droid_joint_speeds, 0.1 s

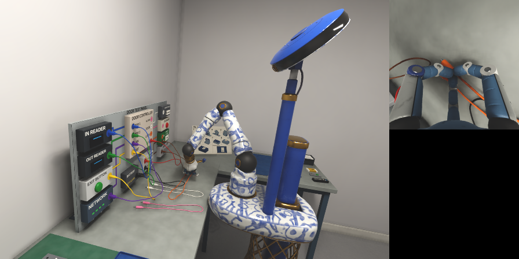R joints 54 39 48 130 98 -59 150, 384 -206 35, -4 -52 -85, 7 85 -52, 3, tips 0 -11 129, 9 2 133, -8 2 133. Torso joints 576. Base. Camera 137 1055 663, 19 -95 -24, -97 -22 8

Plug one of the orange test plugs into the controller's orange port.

[0.02, -0.02, 0.00, -0.01, 0.02, 0.01, -0.04, 1.00, 0.000, 0.000, 0.000, 0.000, 0.000, 0.000, 0.002, -0.007, -0.010, 0.000, 0.000, 0.000, 0.00]
